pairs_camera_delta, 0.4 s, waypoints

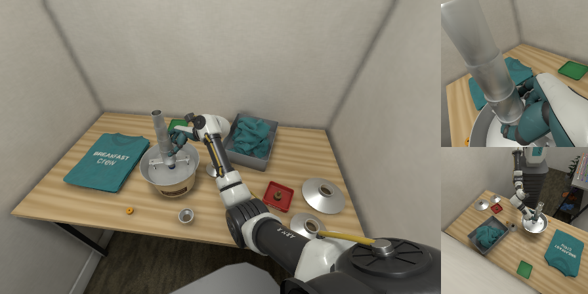R -201 6 731, -67 72 18, -50 -62 61, 30, tips 15 16 124, 15 77 125, 6 45 63, -10 43 56, -22 42 51. Base. Head -23 46. Camera 751, 0 -70 -72

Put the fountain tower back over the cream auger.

position x=+0 y=+2 z=+3 rotation rx=+0.4 ry=-0.4 rz=-0.3 grip=-15 thumb thumb_x=+4 thumb_y=+29 thumb_z=-7 index index_x=+3 index_y=-28 index_z=-7 middle middle_x=+0 middle_y=+0 middle_z=+0 ring ring_x=+0 ring_y=+0 ring_z=+0 little little_x=+0 little_y=+0 little_z=+0 | base forward=+0 left=+0 turn_left=+0.0 | head pan=+0.1 tilt=+0.0
